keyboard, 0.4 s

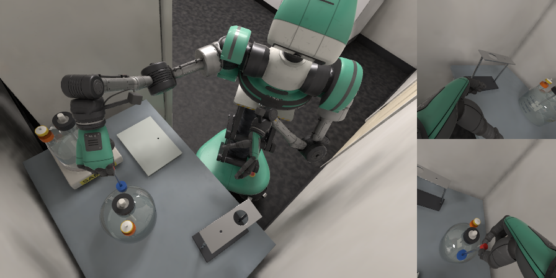R -178 585 246, -1 100 0, 21 0 -98, 2, tips 15 33 124, 16 56 125, 6 45 63, -10 43 56, -22 42 51. L 182 741 365, -82 48 -32, -40 -9 91, 96, tips 15 12 123, 21 -106 124, 4 -106 125, -13 -107 122, -28 -104 102. Base. Camera 893, 11 85 52, 99 -13 0

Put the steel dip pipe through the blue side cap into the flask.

R> d3 f76 w1 x2
